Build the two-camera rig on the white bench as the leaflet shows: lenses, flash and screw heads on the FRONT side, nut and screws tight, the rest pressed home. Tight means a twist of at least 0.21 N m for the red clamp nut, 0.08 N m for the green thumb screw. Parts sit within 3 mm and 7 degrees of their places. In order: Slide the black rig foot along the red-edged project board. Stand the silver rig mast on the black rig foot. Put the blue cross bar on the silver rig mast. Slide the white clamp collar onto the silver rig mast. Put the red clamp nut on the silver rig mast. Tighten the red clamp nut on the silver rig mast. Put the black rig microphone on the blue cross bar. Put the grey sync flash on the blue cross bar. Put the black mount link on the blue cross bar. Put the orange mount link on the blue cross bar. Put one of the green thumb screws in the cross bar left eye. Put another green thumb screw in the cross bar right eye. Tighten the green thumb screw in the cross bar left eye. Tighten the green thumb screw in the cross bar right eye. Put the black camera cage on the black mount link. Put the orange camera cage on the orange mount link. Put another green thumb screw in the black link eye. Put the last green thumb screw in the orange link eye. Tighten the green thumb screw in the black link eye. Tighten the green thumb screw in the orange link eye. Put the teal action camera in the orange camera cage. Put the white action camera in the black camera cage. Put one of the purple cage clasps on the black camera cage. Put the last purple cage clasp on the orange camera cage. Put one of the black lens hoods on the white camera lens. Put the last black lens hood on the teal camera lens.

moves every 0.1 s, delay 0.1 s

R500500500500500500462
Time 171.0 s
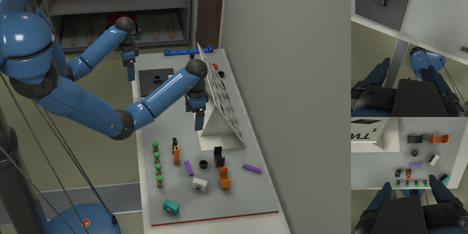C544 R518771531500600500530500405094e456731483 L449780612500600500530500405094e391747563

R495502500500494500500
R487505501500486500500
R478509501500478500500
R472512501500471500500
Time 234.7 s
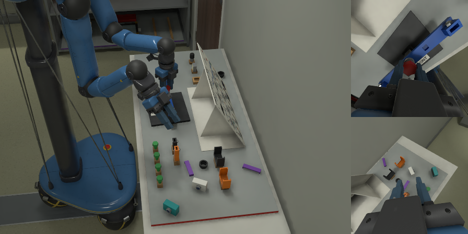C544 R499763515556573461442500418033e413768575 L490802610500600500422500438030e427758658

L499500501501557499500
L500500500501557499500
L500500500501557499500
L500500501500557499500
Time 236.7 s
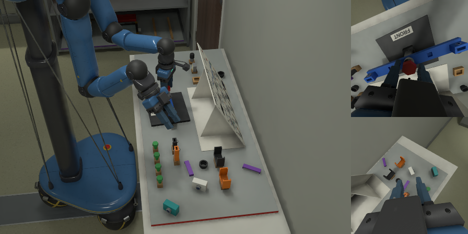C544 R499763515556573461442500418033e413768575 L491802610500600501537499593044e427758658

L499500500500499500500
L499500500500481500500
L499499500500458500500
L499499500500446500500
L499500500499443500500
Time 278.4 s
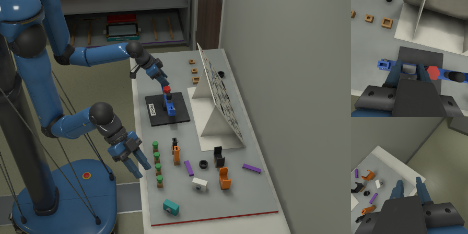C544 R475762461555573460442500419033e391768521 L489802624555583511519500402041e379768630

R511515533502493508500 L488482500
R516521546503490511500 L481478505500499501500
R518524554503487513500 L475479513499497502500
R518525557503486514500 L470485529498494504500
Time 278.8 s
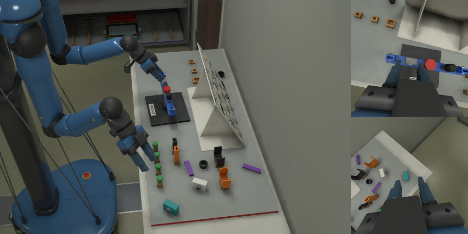C544 R480769476549581469452496412042e391768522 L482793625555583511520500402041e376768630

R518525558504487514500 L466493543498491505500
R517526558504487514500 L466499550498490506500
R517526557504486514500 L467503552498490507500
R518526556504486514500 L468505552498490507500
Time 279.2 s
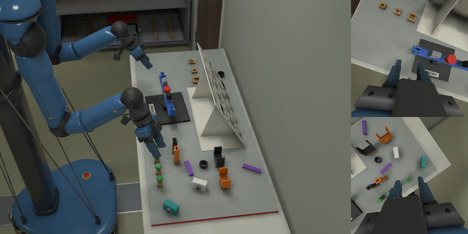C544 R487781501536592482472492404042e397767522 L467790643547587515533498405041e367767630

R518526556504487514500 L469506553498489507500
R517527555505487514500 L469507553498489507500
R516529555505486514500 L470507552498489506500
R516530553504486514500 L475507544498491506500
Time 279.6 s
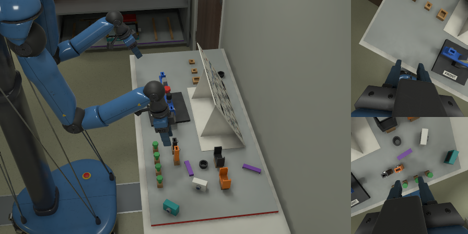C544 R495792525518598493494494400042e409765525 L453791666536592517547499412041e365767627

R515531549504487513500 L481506533499493505500
R511530537504491510500 L490504519500495503500
R507527523503494506500
R504516510502497503500 L500501502
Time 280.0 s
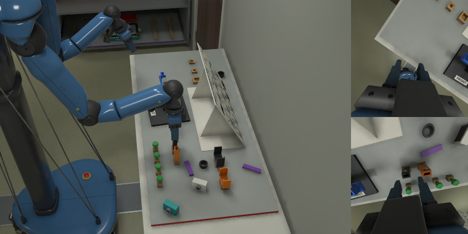C544 R499805543501600499511499401042e421761530 L446793677529594519555500416041e367767626

R502505503
hold
hold
hold
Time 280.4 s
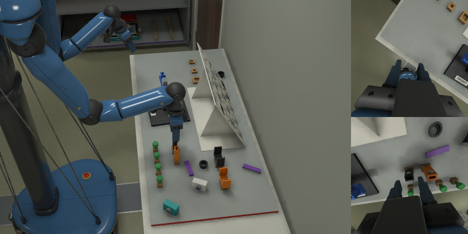C544 R500808544499600501512501401042e423760530 L446793677529594519555500416041e367767626

hold
R502501501
R503502501 L502502501
hold
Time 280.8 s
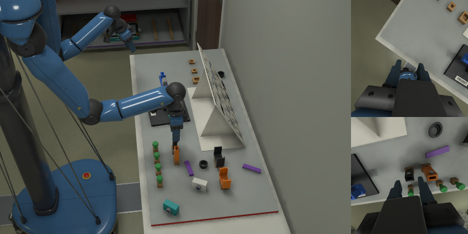C544 R500808545500600501512501401042e423760530 L446793677529594519555500416041e367767626

hold
R499514502499499500500
R497526502
R497528501
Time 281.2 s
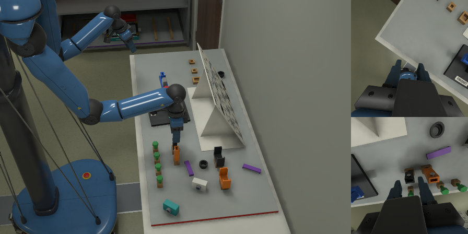C544 R500812545499600500513500401042e423760531 L446793677529594519555500416041e368767626

R500523501
R501514501
hold
hold
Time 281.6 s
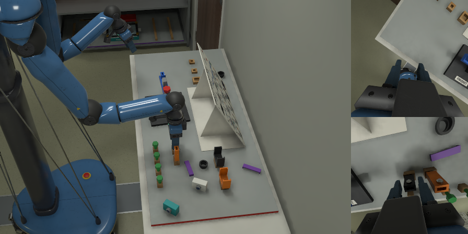C544 R499820545500600500513500401042e422761530 L447793677529594519555500416041e368767626

R501501501500499499472 L500501502
hold
R501501501500500500500
hold
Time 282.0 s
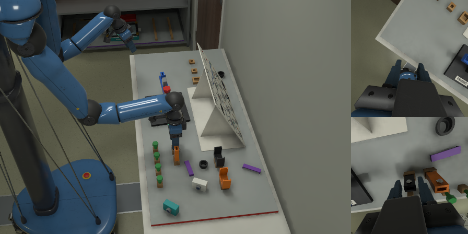C544 R500820545501600500514500401034e421761530 L446793677529594519555500416041e368767626

hold
hold
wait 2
R501490501
R500480502
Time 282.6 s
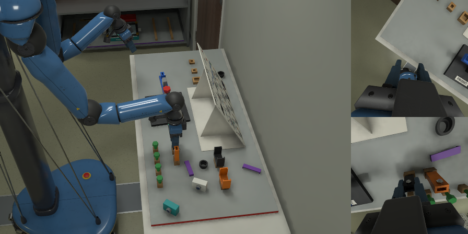C544 R499819545500600500514500401025e422761530 L446793677529594519555500416041e368767626

R497476505
R493477511
R481482526
R470489542
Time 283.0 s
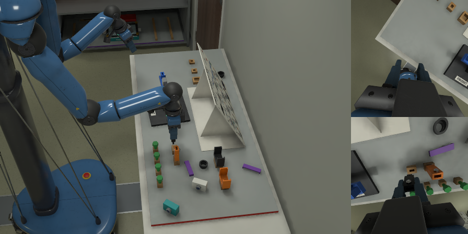C544 R497808548501600500514500401025e421761531 L446793677529594519555500416041e368767626

R465494551
R465498556500499501500
R469499558
R473498559
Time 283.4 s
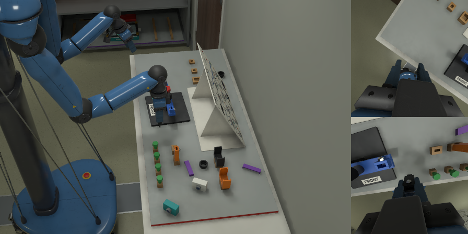C544 R481806570500600499515499401025e413763536 L446793677529594519555500416041e368767626

R477496562500499501500
R482493564
R489489565501499500500
R496485564501498500500
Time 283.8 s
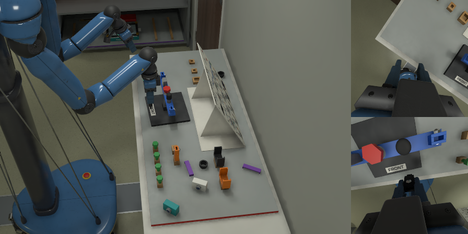C544 R472803597500600499516499401025e413761545 L446793677529594519555500416041e368767626

R504480563
R512476561500499500500
R520473557
R525472552501499500500
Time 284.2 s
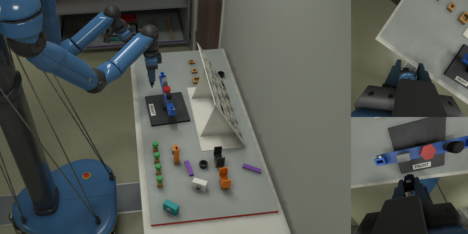C544 R474793624500600499518499402025e422751564 L446793677529594519555500416041e368767626

R526479541501499500500
R523489529
R514503516
R506512506
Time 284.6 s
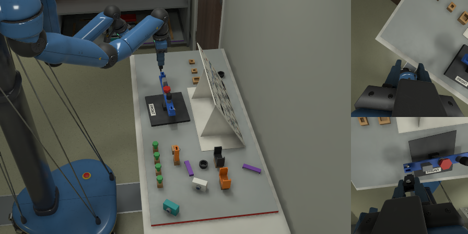C544 R484785639500600499519499402025e433733579 L446793677529594519555500416041e368767626

R503511501
hold
hold
hold
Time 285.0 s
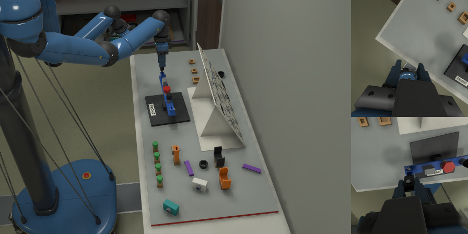C544 R484788639500600500519500402025e434731580 L446793677529594519555500416041e368767626

hold
hold
hold
R501502502
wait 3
R503505502500500501500
R504509502500500502500
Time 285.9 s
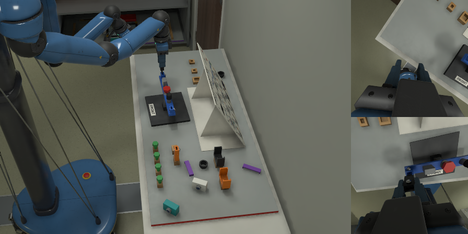C544 R484789639500600500519500402025e434731580 L446793677529594519555500416041e368767626

R504512502
R503514502
R502515502
R501513502
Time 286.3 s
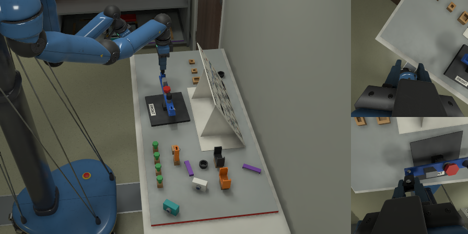C544 R485793639498600500519500402025e435729580 L446793677529594519555500416041e368767626

R501508502
hold
hold
R502504501499500501510
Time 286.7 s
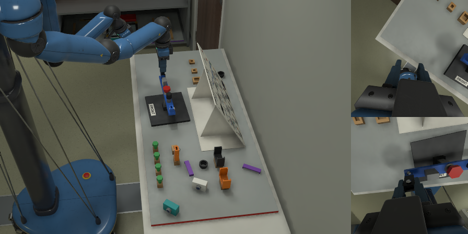C544 R485796640499600500519500402025e435729580 L446793677529594519555500416041e368767626

hold
hold
hold
R502498502500500500507
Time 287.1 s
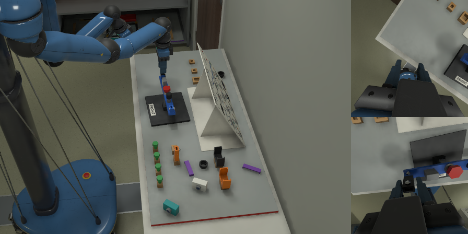C544 R485797639498600499519500402035e436728581 L446793677529594519555500416041e368767626

R502487503
R502476501
R504475488500500499500
R505481472500500498500
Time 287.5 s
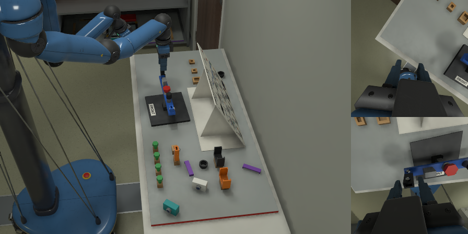C544 R485790639498600500519500402042e435729580 L446793677529594519555500416041e368767626

R506490455500500497500
R508497442501501496500
R509503436501501495500
R508506436500501495500
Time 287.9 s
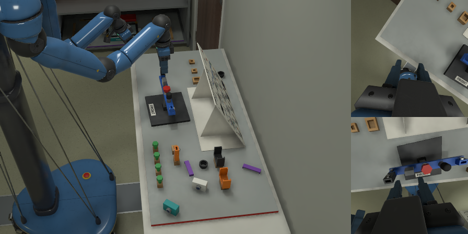C544 R487784621503600501518501402042e431744567 L446793677529594519555500416041e368767626

R507508437500501495500
R508509438500501495500
R508510437500501496500
R509511437500501496500
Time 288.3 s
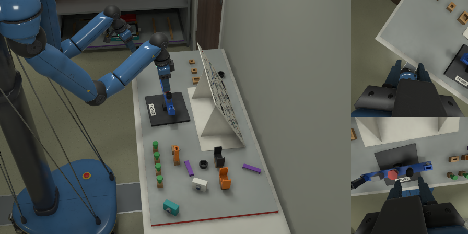C544 R490787593511599503517501401042e423756549 L446793677529594519555500416041e368767626

R509511437500501495500
R509512437500501495500
R508513438500500495500
R509514439500501495500
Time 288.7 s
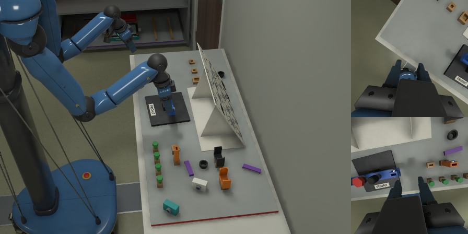C544 R494791564518598504516501401042e415763535 L446793677529594519555500416041e368767626

R510516439500501495500
R511519443500501494500
R510522457500501495500
R509522472
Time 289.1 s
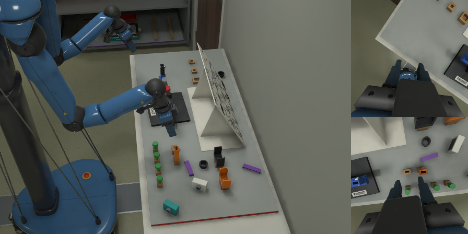C544 R498797538526596505515501401042e408765526 L446793677529594519555500416041e368767626

R506514487
R503505497499500499500
hold
hold
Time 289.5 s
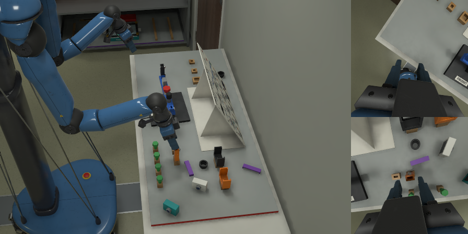C544 R500803530528596505514501401042e406766524 L446793677529594519555500416041e368767626

hold
hold
hold
R501500501
hold
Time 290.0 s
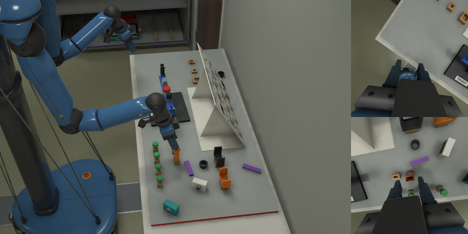C544 R500803530529596504514500401042e406766524 L446793677529594519555500416041e368767626

hold
hold
R502514501500501500500
R505527501
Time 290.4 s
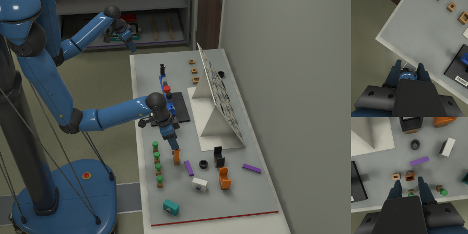C544 R500803530529596504514500401042e406766524 L446793677529594519555500416041e368767626

R506529501
R507524502
R504514502
hold
